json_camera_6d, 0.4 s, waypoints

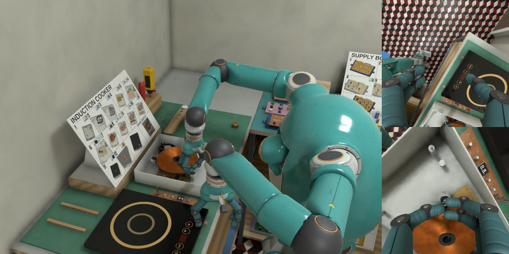R 3 165 1406, -6 86 51, -79 27 -54, 0, tips 0 -10 129, 12 8 131, -12 4 129. L 70 258 1020, 1 83 55, -99 7 -9, 78, tips 0 48 146, 12 -47 147, -12 -47 147. Base. Camera 976, 1 -83 -55
{"right": {"position": [0.003, 0.165, 1.406], "rotation": [0.606, 0.438, -0.664, -0.793, 0.272, -0.544], "gripper": 0.000, "thumb": [0.000, -0.010, 0.129], "index": [0.012, 0.008, 0.131], "middle": [-0.012, 0.004, 0.129]}, "left": {"position": [0.070, 0.258, 1.020], "rotation": [0.115, 0.549, -0.828, -0.993, 0.071, -0.092], "gripper": 0.078, "thumb": [0.000, 0.048, 0.146], "index": [0.012, -0.047, 0.147], "middle": [-0.012, -0.047, 0.147]}, "base": [0.000, 0.000, 0.000]}

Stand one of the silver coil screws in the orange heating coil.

{"right": {"position": [0.002, 0.166, 1.407], "rotation": [0.606, 0.438, -0.664, -0.793, 0.272, -0.545], "gripper": 0.000, "thumb": [0.000, -0.008, 0.128], "index": [0.012, 0.005, 0.129], "middle": [-0.012, 0.004, 0.129]}, "left": {"position": [0.070, 0.258, 1.020], "rotation": [0.118, 0.548, -0.828, -0.993, 0.073, -0.093], "gripper": 0.078, "thumb": [0.000, 0.049, 0.146], "index": [0.012, -0.047, 0.147], "middle": [-0.012, -0.048, 0.147]}, "base": [0.000, 0.000, 0.000]}
